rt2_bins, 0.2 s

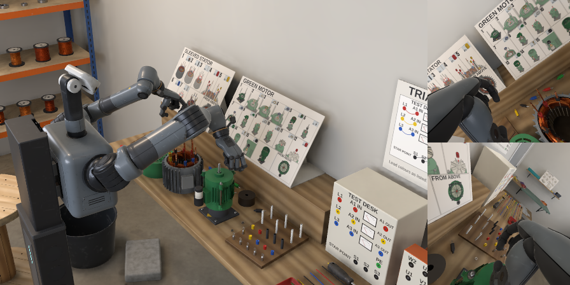R 594 -144 210, -1 0 -100, 8 -100 0, 8, tips 17 29 108, 25 64 109, 6 44 75, -13 40 66. L 546 260 289, -1 0 -100, -99 -11 1, 28, tips 17 -16 108, 27 -78 109, 6 -44 75, -13 -40 66. Base. Camera -402 -1595 1292, 46 74 -48, 85 -53 0

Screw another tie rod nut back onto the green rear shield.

0 120 114 127 127 128 177 233 128 128 128 128 128 128 128 128 128 128 128 128 128 128 128 128 128 128 179 128 128 128 128 128 128 128 128 128 128 128 128 128 128 128
